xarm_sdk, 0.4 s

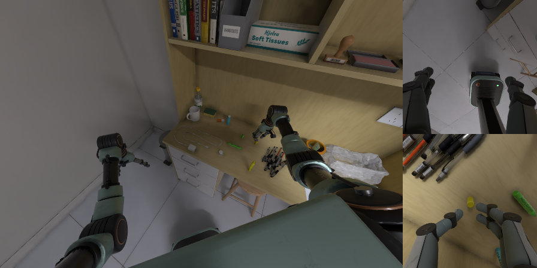R 552 -540 831, 10 1 -99, 0 100 1, 23, tips 0 -21 146, 12 19 147, -12 19 147. L 544 237 843, 0 0 -100, 0 -100 0, 126, tips 0 75 145, 12 -74 147, -12 -74 147. Camera 129 -23 1512, 62 -18 -76, -28 -96 0
right.set_servo_cartesian([551.5, -539.6, 831.0, 179.3, 5.8, 179.9])
right.set_gripper_position(156)
right.move_thumb(0.0, -21.1, 145.6)
right.move_index(11.5, 19.3, 146.6)
right.move_middle(-11.5, 19.2, 146.9)
left.set_servo_cartesian([544.2, 236.6, 842.9, -179.9, 0.1, 0.0])
left.set_gripper_position(850)
left.move_thumb(0.0, 75.2, 145.4)
left.move_index(11.5, -74.1, 146.5)
left.move_middle(-11.5, -74.1, 146.5)

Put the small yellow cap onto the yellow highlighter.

right.set_servo_cartesian([550.9, -539.9, 828.3, 179.8, 5.8, 180.1])
right.set_gripper_position(157)
right.move_thumb(0.0, -20.9, 145.6)
right.move_index(11.5, 19.2, 146.7)
right.move_middle(-11.5, 19.1, 146.9)
